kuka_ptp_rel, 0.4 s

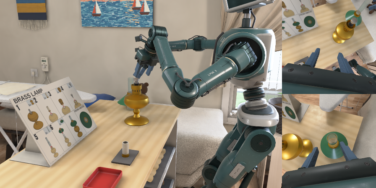R joints 84 48 -86 87 -98 55 7, 616 -206 215, 48 31 -82, 55 -84 0, 66. L joints 56 48 -29 120 -105 100 15, 461 203 317, 40 -31 -86, -61 -79 -1, 55. Torso joints 420. Base. Camera 117 1373 566, 28 -92 -27, -96 -29 0

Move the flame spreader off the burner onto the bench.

R: PTP_REL {A1 -9.86, A2 12.61, A3 0.86, A4 19.03, A5 -6.94, A6 -18.77, A7 0.04}
L: PTP_REL {A1 1.26, A2 -2.19, A3 -1.76, A4 -0.79, A5 -1.47, A6 0.31, A7 1.05}
